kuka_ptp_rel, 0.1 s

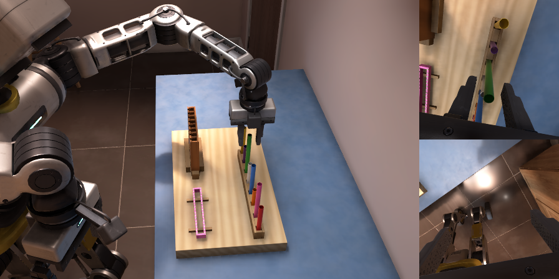R joints -16 135 37 102 -46 93 -146, 373 -279 1200, 0 0 -100, 0 -100 0, 110. L joints 103 46 -109 78 -79 83 -40, 524 297 984, 0 1 -100, 94 34 0, 36. Torso joints 423. Base. Camera 646 -572 1754, -19 72 -66, 97 26 0

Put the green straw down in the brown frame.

L: PTP_REL {A1 -0.05, A2 0.15, A3 0.08, A4 0.06, A5 0.09, A6 -0.12, A7 -0.09}
L: GRIP(10.6)
